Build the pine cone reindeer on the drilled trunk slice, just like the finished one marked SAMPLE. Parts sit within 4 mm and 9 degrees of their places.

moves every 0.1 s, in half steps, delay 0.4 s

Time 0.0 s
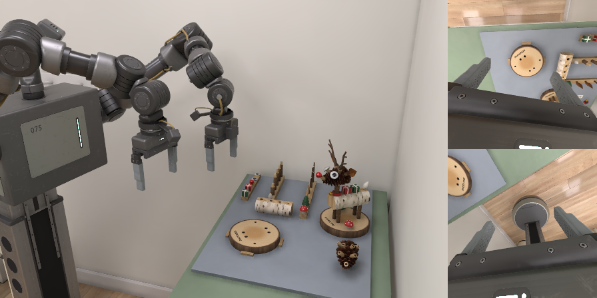C522 R456621494500600500445500417110e387535487 L497633544500600500555500583110e474551601

hold
R500496500 L500496500
R500488500e500488500 L500488500e500488500
R500474500e500474500 L500474500e500474500
R498462500e500460500 L498460500e500460500
R498452500e498456502 L498450500e498454500
R498444500e496452502 L498444500e496450500
R500448500e498454502 L500450500e498454500
R500454500e500456500 L500456500e500456500
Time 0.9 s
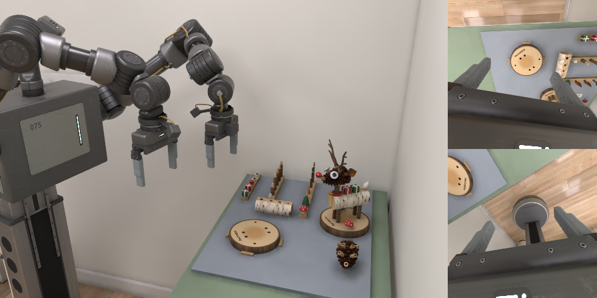C522 R456617494500600500445500417110e387531487 L497628544500600500555500583110e473546601

R500458500e500456500 L500458500e500458500
R500456500e500456500 L500456500e500456500
R500458500e500456500 L500456500e500456500
R498458502e502458500 L498458500e500458500
R498456500e500456500 L498456500e500456500
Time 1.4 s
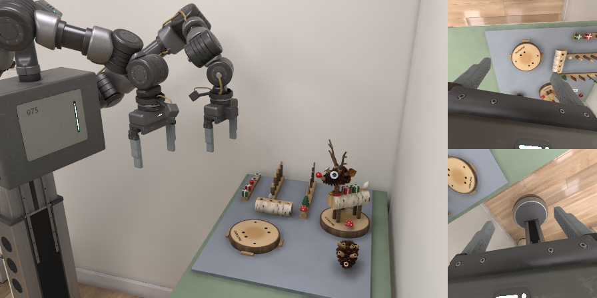C522 R456604494500600500445500417110e387519488 L497616544500600500555500583110e473535601

R500456500e500456500 L498456500e500456500
R500458500e502458498 L500458500e502458500
R500456500e500456500 L500456500e500456500
R500456500e500456500 L500456500e500456500
R500456500e500456500 L500456500e500456500
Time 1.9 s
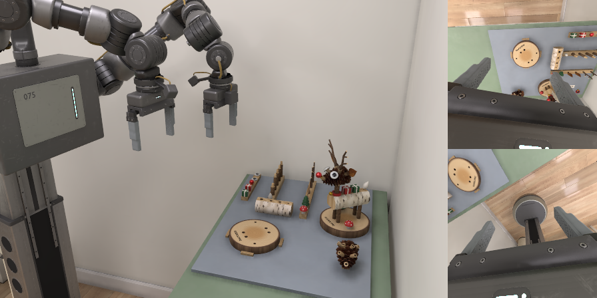C522 R456593494500600500445500417110e387508488 L497604544500600500555500583110e473523601

R498460500e502458498 L498460500e502458500
R498466500e502458496 L500466500e504462500
R500480500e504472496 L500478500e504474500
hold
hold
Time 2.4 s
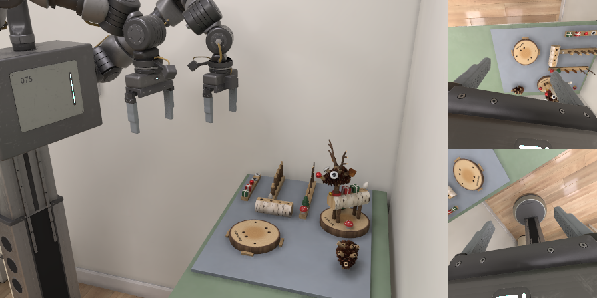C522 R456582494500600500445500417110e387497488 L497593544500600500555500583110e473512601

R500498500
hold
hold
hold
B504500498
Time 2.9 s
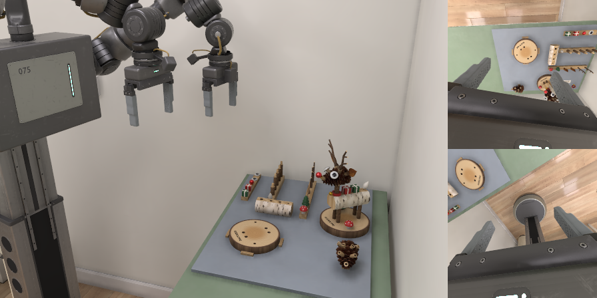C522 R456580494500600500445500417110e388494487 L497591544500600500555500583110e474509601

B514500492
B528500485
B541499478
L511506487 B551499472
R509506485 B557498468
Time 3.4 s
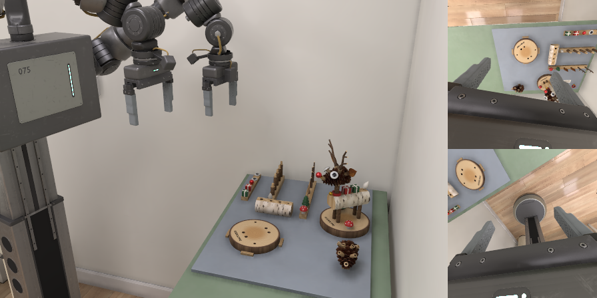C522 R456579493500600500444500417110e389494486 L497590543500600500556500583110e476509599

R503504490 B561498467
L496498498 B562498467
L494496501 B559498470
B552499472
B543499477
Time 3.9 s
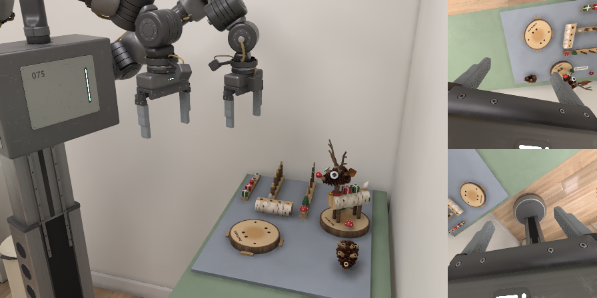C522 R470580466500600500436500423110e401493467 L516591511500600500564500577110e499509571

B531499483
R495494510 L495496510 B519500489
R493494509
hold
L493494509
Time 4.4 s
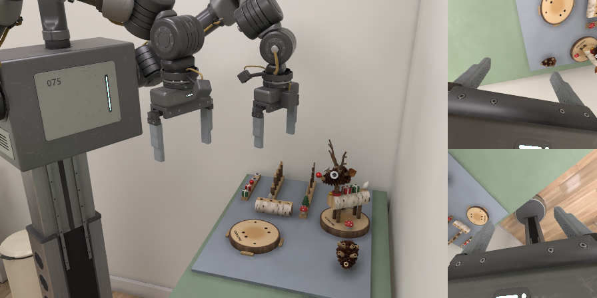C522 R481580439500600500429500429110e412494447 L531591480500600500571500571110e519509542

hold
hold
hold
hold
R498498502
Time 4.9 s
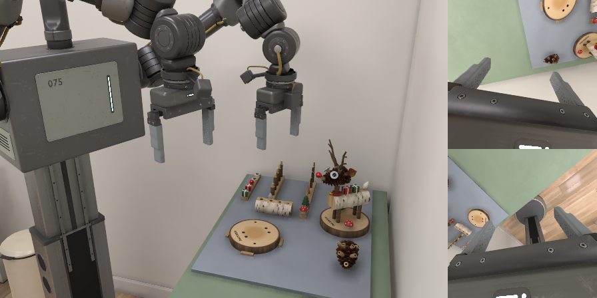C522 R480579440500600500429500429110e413494446 L530590481500600500571500571110e520509540

hold
hold
L506516519500500500460
L517538538500498500460
L525560560500494498460
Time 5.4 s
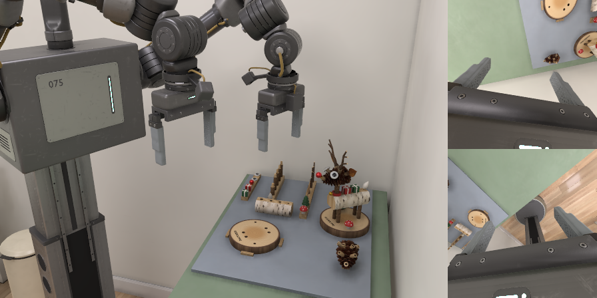C522 R481579439500600500429500429110e413494446 L531591479500600500571500570110e520509540

L529570577498492496460
L530574587497490494460
L530574587497488494461
L531576585497486494500
L531574581497486494500e529562579
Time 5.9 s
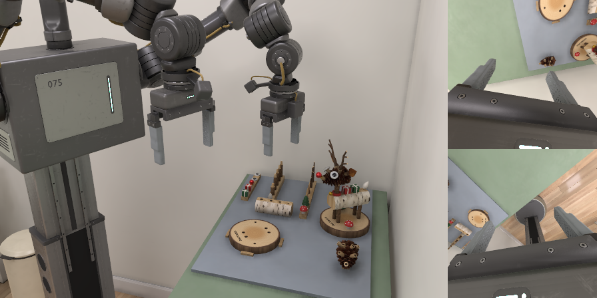C522 R481580439500600500429500429110e412494446 L535601490501600500569499573079e527515550

L531576581499486494500
L533578585499486492500
L531576583497488492500e513570581
L531578585497488494500e508576585
L531576585497486494500e502582589
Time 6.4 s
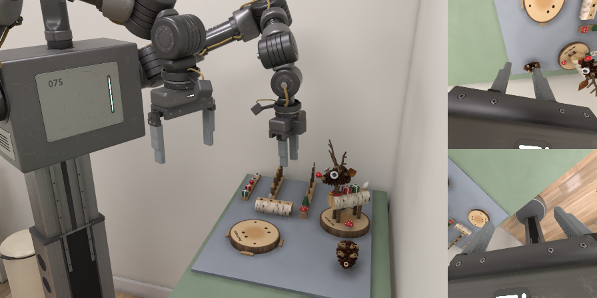C522 R481579439500600500429500429110e412494446 L543620512507600497560498580040e535530571

L531576583497486494500e495578584
L531576581497488494500e487574583
L531578581495488493500e479566582
L531576581495488491500e475562576
L529578583495486491500
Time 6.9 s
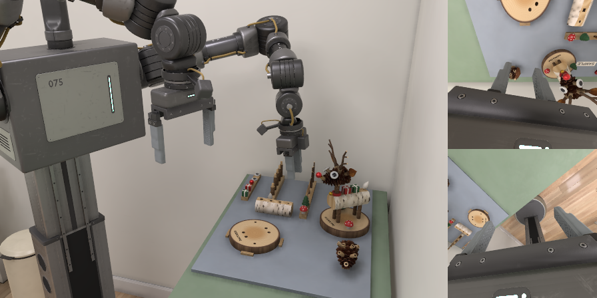C522 R481579439500600500429500429110e413493446 L551640533513599496550497587040e536549591

L529576581495486493500
L529580581495488493500
L531582579495488493500
L529582575497488494500
L524584566496490496500
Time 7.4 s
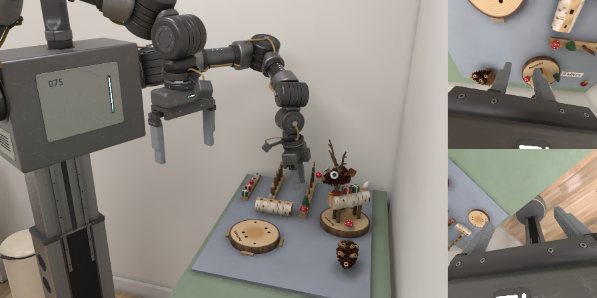C522 R481579439500600500429500429110e413493446 L559660554519598493540498592040e530563609

L519586554496494496500e496532502
L511578531e503538488
L505568512e510532477
L500548500
L498532498
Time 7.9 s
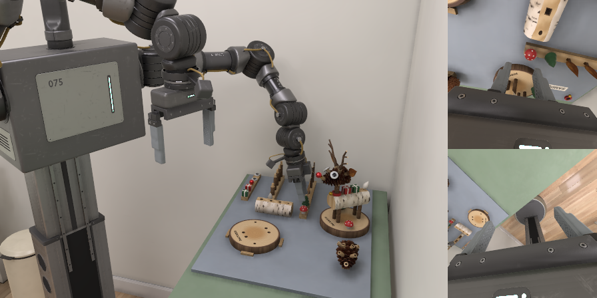C522 R481579439500600500429500429110e412494446 L566682572524597492531500595040e526570615

L498514498
hold
hold
hold
hold
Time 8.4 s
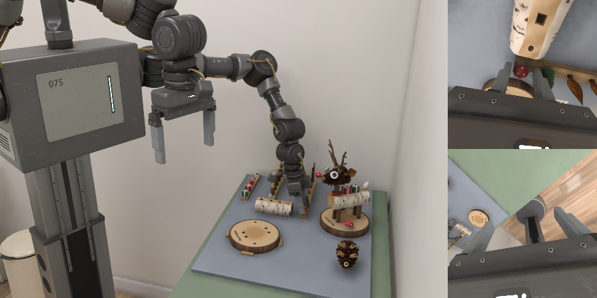C522 R481579439500600500429500429110e413494446 L566693574525597492531500595040e528576611

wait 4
L500498498
hold
hold
hold
L498500500
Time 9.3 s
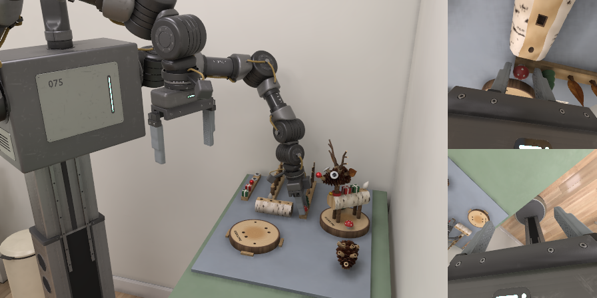C522 R481579439500600500429500429110e413494446 L566693574525597492531500595040e528575611

L498500498
hold
hold
hold
L500500500500500500483
hold
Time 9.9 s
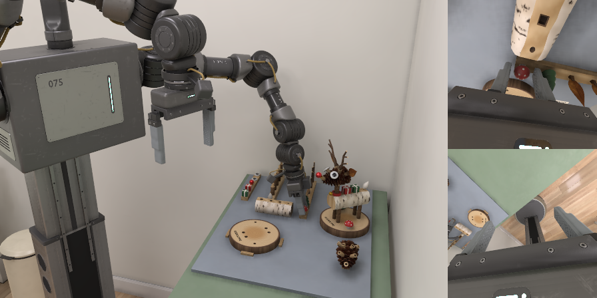C522 R481579439500600500429500429110e413494446 L566693573525597492531500595040e528576610

hold
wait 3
L498490500
L498476500
L493456493500504500500
L480442480502512502500
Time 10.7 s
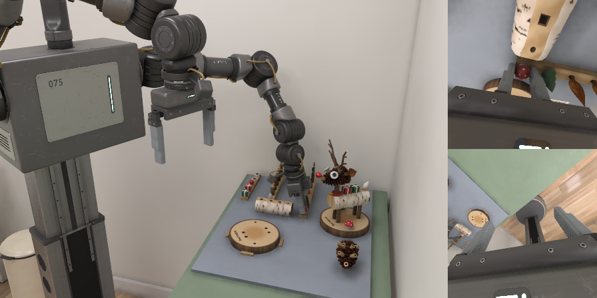C522 R481579439500600500429500429110e413494446 L566693573525597492531500595028e528576610

L460440458502524502500
L439454436502538504500
L425470423502546504500
L421482419502550502500
L419486416500550502500e519498468
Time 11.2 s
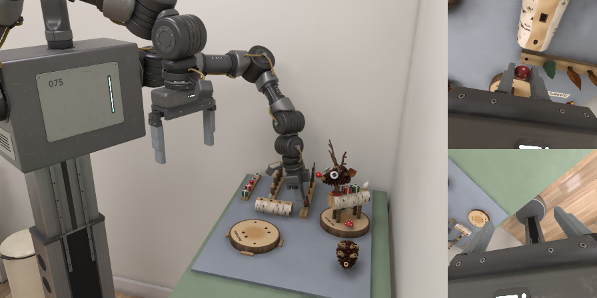C522 R481579439500600500429500429110e413494446 L563682569523597491539500592028e526571615

L419490414500550502500
L417492414500550502500
L417496416498550500500
L419502418496548500500
L423510421496546500500
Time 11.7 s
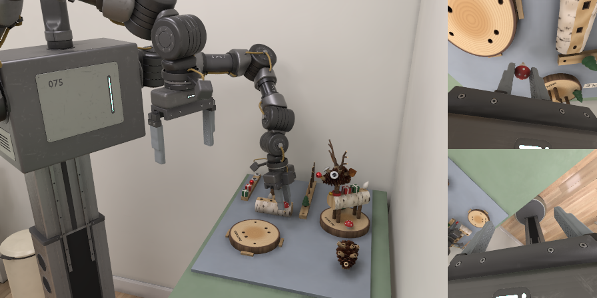C522 R481579439500600500429500429110e412494446 L543677549516597483573500568028e529570610

L436522434498536500500
L454538454498524500500e515526443
L476542474498512500500
L491536491
L498522500
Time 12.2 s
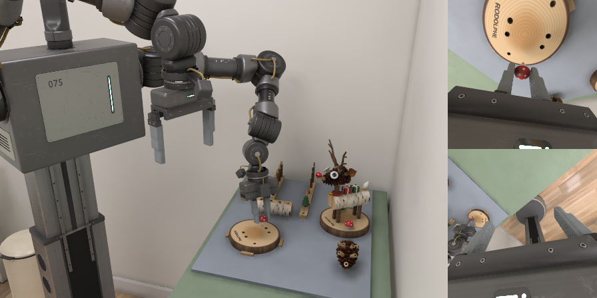C522 R481579439500600500429500429110e412494446 L524679529508597477594500534028e535575594

hold
hold
hold
L498500500
hold
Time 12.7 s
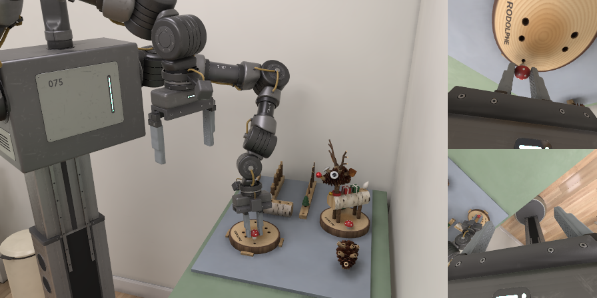C522 R481579439500600500429500429110e413493446 L521686526507597475596500529028e536580589

hold
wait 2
L500502498498500498500
L502504496
L502508496496500500500
L502508498498500500500
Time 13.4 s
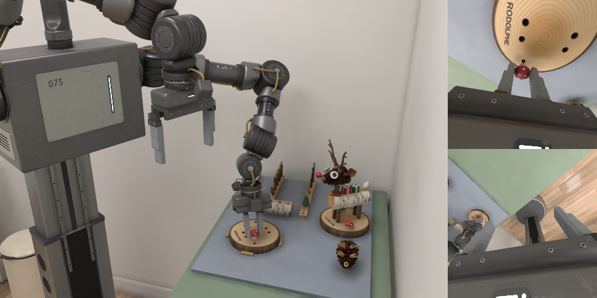C522 R481579439500600500429500429110e413493446 L520686526507597475596500529028e536580589

L502510502
L500510500
L498510500
L498508500
L500508500
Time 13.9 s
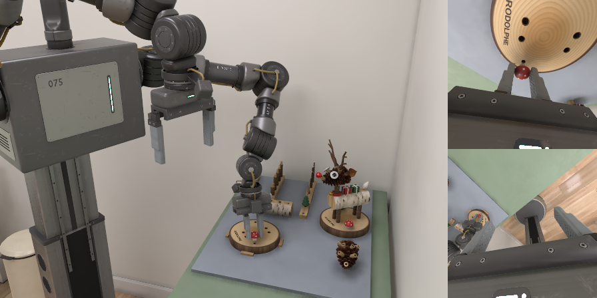C522 R481579439500600500429500429110e413493446 L521688525508596474596500529028e536581589

L500508500
L500508500
hold
hold
L500502500500500500512
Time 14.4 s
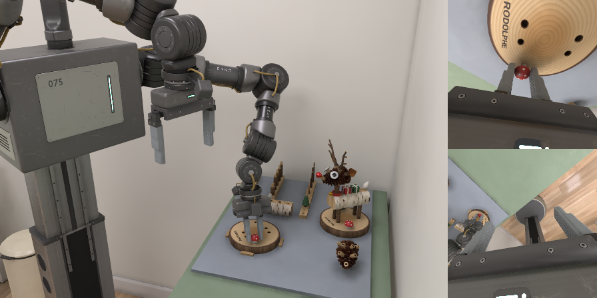C522 R481579439500600500429500429110e413493446 L521690526508596474596500529028e535583589

hold
hold
hold
hold
hold
L498496500
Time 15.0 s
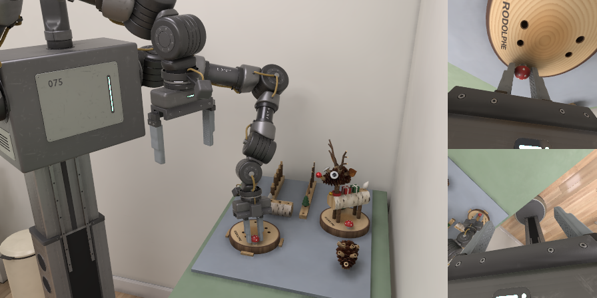C522 R481579439500600500429500429110e413493446 L521691526508596474596500529034e535583589

L498482500
L502466502
L507446509500498500500
L516434522502496502500
L538442546506490505500
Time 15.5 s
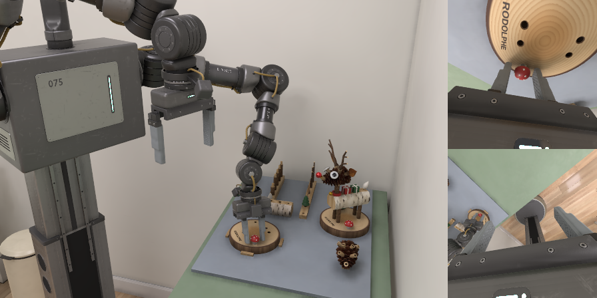C522 R481579439500600500429500429110e413493446 L521690526508596474596500529040e535582589

L560458570509486507500e484456563
L571478585511482507500e480464563
L574486591511482507500e477474560
L574492591511480507500e477482550
L574494591511480507500
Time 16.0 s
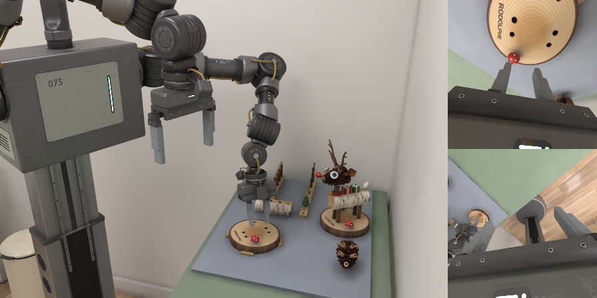C522 R481579439500600500429500429110e413494446 L528677534507597477594501535040e533573600

L574496589511480507500
L574498589512480505500
L576502591514480505500
L576506591514480505500
L574512589512480505500
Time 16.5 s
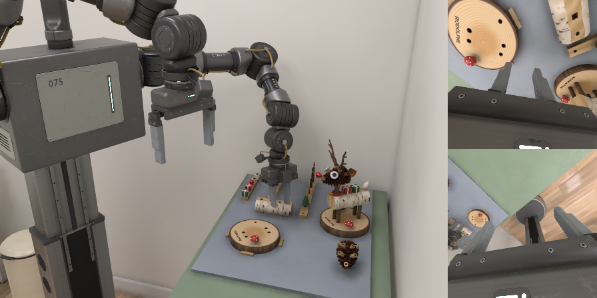C522 R481579439500600500429500429110e413493446 L546674557503599487586504550040e528568612

L571522585512482503500
L554546565508488501500e519514466
L536568543506494501500e520526456
L518572520e518536457
L505566507e509536467
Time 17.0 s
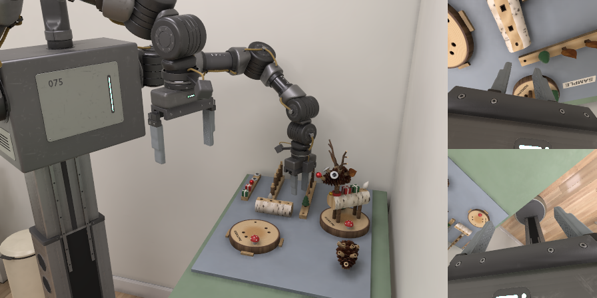C522 R481579439500600500429500429110e413493446 L565677579500600497576502564040e528569612

L498548500500500498500e506526478
L498532500
L498514500
hold
hold
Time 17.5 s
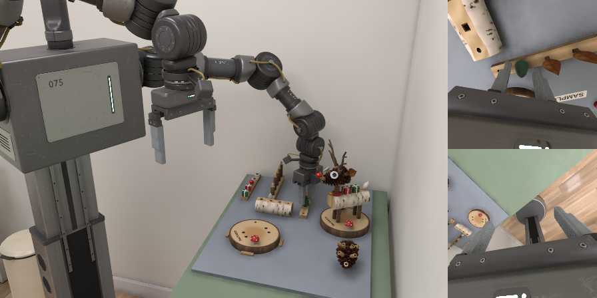C522 R481579439500600500429500429110e412494446 L570693585499600500575501566040e532577603

hold
L498500498
hold
hold
hold
L500498500500500500482
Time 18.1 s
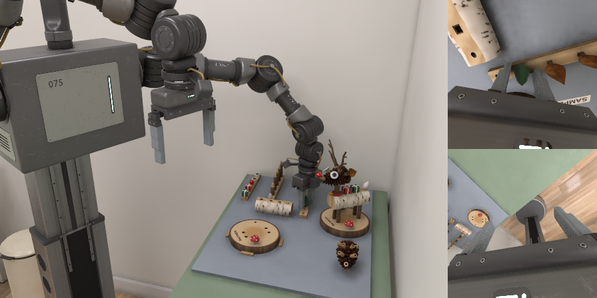C522 R481579439500600500429500429110e412494446 L570695585500600500575500567040e532578602

hold
hold
hold
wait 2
L500492500
L500476500
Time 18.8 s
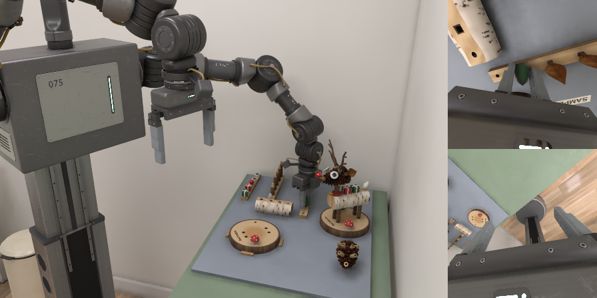C522 R481579439500600500429500429110e412494446 L570694585500600500575500567027e532578602

L491454493500502500500
L473438484500508500500
L449438467500514500500
L424452453500520500500
L409468442500526500500
L405480437500526502500
L401488435500526502500e505492494
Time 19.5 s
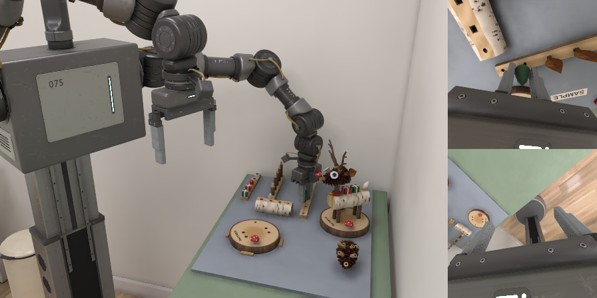C522 R481579439500600500429500429110e412494446 L567685583500600500577500564027e529571610

L401494435500526502500
L403500435500526500500
L403508437500526502500
L418520449500522502500
L443538463500514502500
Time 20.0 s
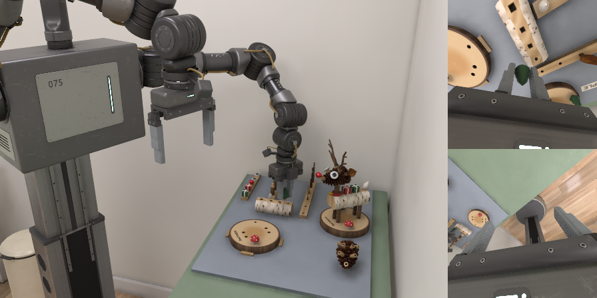C522 R481579439500600500429500429110e412494446 L544678568500600500589500546027e528569611

L468544479500508500500
L487538493
L498522500e498518500
L500510502
hold
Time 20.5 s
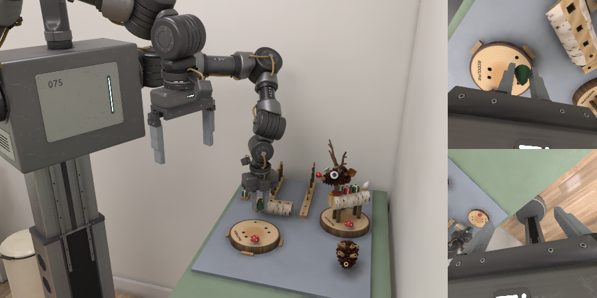C522 R481579439500600500429500429110e412494446 L525684556500600501596500530027e533574601

hold
hold
hold
hold
hold
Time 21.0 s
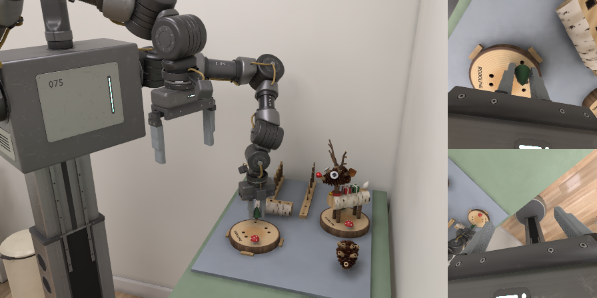C522 R481579439500600500429500429110e412494446 L524688555500600500596500529027e533577600

L498500502
L498502504
L495504506
L495506506
L498508504
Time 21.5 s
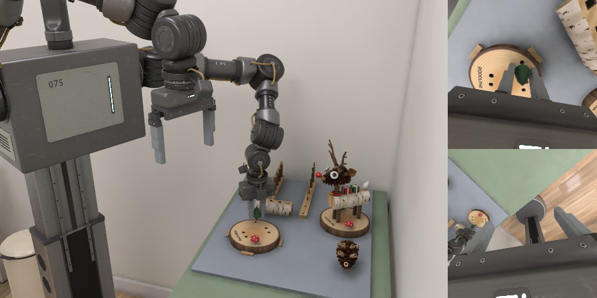C522 R481579439500600500429500429110e412494446 L524688555500600500596500529027e533577600

L500508502
L500508500
L498508500
L498510500
L500510500
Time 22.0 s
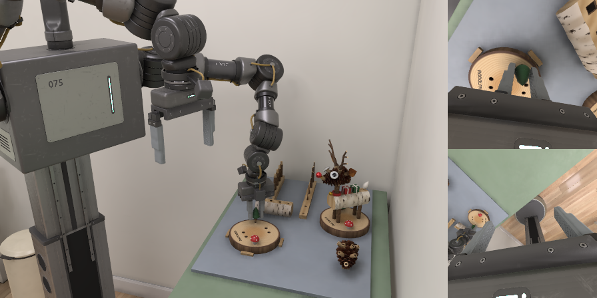C522 R481579439500600500429500429110e412494446 L523689556500600500596500529027e533578601

L500508500
L500508500
hold
hold
L500500500
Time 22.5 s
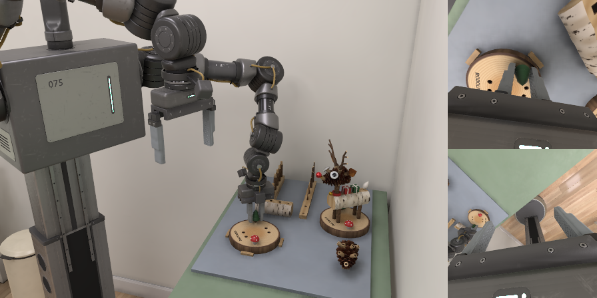C522 R481579439500600500429500429110e412494446 L523692556500600500596500529027e533579600

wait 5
L500500500500500500512
hold
hold
hold
hold
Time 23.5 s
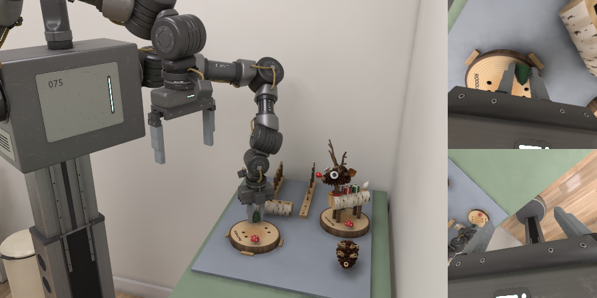C522 R481579439500600500429500429110e412494446 L523692556500600500596500529027e533579600

hold
L500488500
L500468500
L500450498
L498444500
L498452500
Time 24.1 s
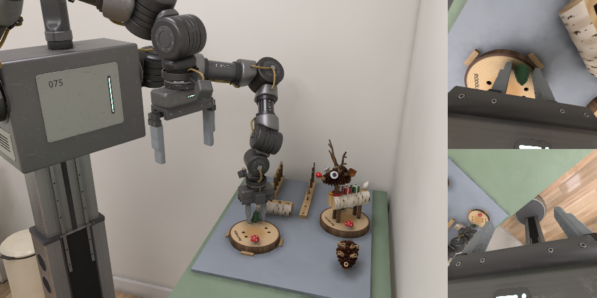C522 R481579439500600500429500429110e412494446 L523692556500600500596500529039e533579600

hold
L500494500
hold
L500500500
L500498502500500500484
